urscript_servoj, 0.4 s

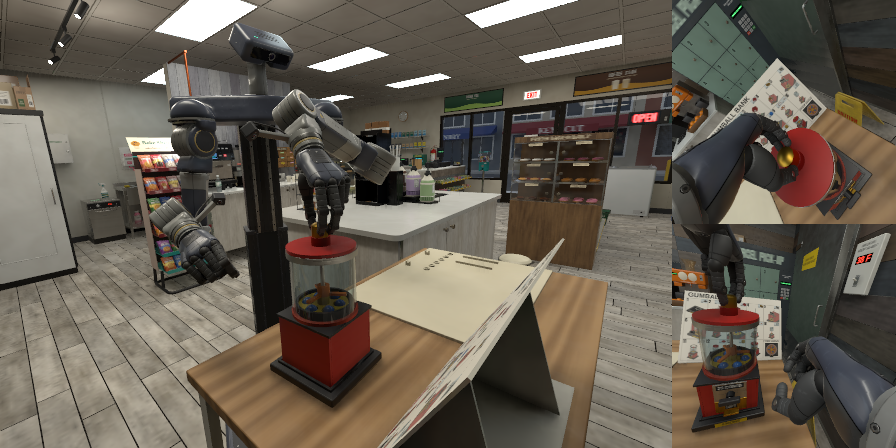R joints 56 9 -49 105 44 -52 -3, 536 -150 1086, 35 55 -76, 92 -6 38, 8, tips 17 31 106, 18 64 108, 7 43 74, -10 40 66, -21 39 59. L joints 3 76 -61 70 31 -94 61, 615 -5 1191, 0 -1 -100, -99 -16 0, 30, tips 16 -24 124, 24 -69 125, 6 -69 125, -10 -42 61, -22 -40 55. Torso joints 747. Base. Camera 1130 -170 1314, -91 35 -22, 37 93 -4
servoj([0.9814, 0.1561, -0.8560, 1.8301, 0.7711, -0.9118, -0.0465]) # right
rq_move(234) # right
set_thumb([0.017, 0.031, 0.106]) # right
set_index([0.018, 0.064, 0.108]) # right
set_middle([0.007, 0.043, 0.074]) # right
set_ring([-0.010, 0.040, 0.066]) # right
set_little([-0.021, 0.039, 0.059]) # right
servoj([0.0522, 1.3260, -1.0732, 1.2193, 0.5496, -1.6323, 1.0631]) # left
rq_move(176) # left
set_thumb([0.016, -0.024, 0.124]) # left
set_index([0.024, -0.069, 0.125]) # left
set_middle([0.006, -0.069, 0.125]) # left
set_ring([-0.010, -0.042, 0.061]) # left
set_little([-0.022, -0.040, 0.055]) # left
set_torso([0.747])
set_base([0.000, 0.000, 0.0000])

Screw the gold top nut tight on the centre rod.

servoj([0.9823, 0.1555, -0.8556, 1.8299, 0.7728, -0.9120, -0.0482]) # right
set_thumb([0.018, 0.030, 0.106]) # right
set_little([-0.021, 0.040, 0.059]) # right
servoj([0.0446, 1.3290, -1.0721, 1.2071, 0.5514, -1.6384, 1.0642]) # left
rq_move(177) # left
set_thumb([0.015, -0.024, 0.124]) # left
set_middle([0.005, -0.069, 0.125]) # left
set_ring([-0.010, -0.042, 0.064]) # left
set_little([-0.021, -0.039, 0.058]) # left
set_base([0.000, 0.000, -0.0003])
